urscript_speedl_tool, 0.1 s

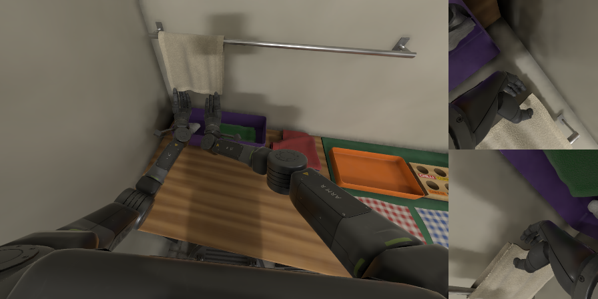R -34 399 592, 0 -76 65, -1 65 76, 45, tips 15 17 125, 21 77 125, 4 77 125, -13 77 122, -28 79 109. L -215 404 630, -8 -77 64, 9 -64 -76, 45, tips 15 -17 124, 21 -77 125, 4 -77 125, -12 -77 122, -28 -79 110. Base. Head 5 52. Camera 1418, 0 80 60, 100 0 0

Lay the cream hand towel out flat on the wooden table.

speedl(in_tool([0.001, -0.021, 0.036, 0.00, 0.00, 0.00]), a=5) # right
rq_move(136) # right
set_thumb([0.000, 0.000, 0.000]) # right
set_index([0.000, 0.000, 0.000]) # right
set_middle([0.000, 0.000, 0.000]) # right
set_ring([0.000, 0.000, 0.000]) # right
set_little([0.000, 0.000, 0.000]) # right
speedl(in_tool([-0.004, 0.018, 0.034, 0.00, 0.00, 0.00]), a=5) # left
rq_move(137) # left
set_thumb([0.000, 0.000, 0.000]) # left
set_index([0.000, 0.000, 0.000]) # left
set_middle([0.000, 0.000, 0.000]) # left
set_ring([0.000, 0.000, 0.000]) # left
set_little([0.000, 0.000, 0.000]) # left
set_base([0.000, 0.000, 0.00])
set_head([0.00, 0.00])
